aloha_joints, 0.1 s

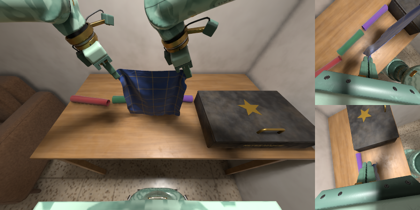R joints 142 6 -124 91 151 -110 15, 502 -113 310, 15 -47 -87, -99 0 -17, 2. L joints 135 45 -111 109 136 -80 -155, 498 153 308, 19 -27 -94, -84 -55 -1, 2. Torso joints 279. Base. Head 0 50. Camera 168 0 530, 64 0 -77, 0 -100 0
[2.357, 0.780, -1.940, 1.895, 2.373, -1.396, -2.710, 0.02, 2.482, 0.102, -2.165, 1.582, 2.629, -1.925, 0.254, 0.02, 0.279, 0.000, 0.000, 0.000, -0.001, 0.872]

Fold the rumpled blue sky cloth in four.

[2.356, 0.780, -1.939, 1.894, 2.374, -1.396, -2.711, 0.01, 2.482, 0.103, -2.164, 1.584, 2.627, -1.925, 0.254, 0.00, 0.279, 0.000, 0.000, 0.000, -0.004, 0.872]
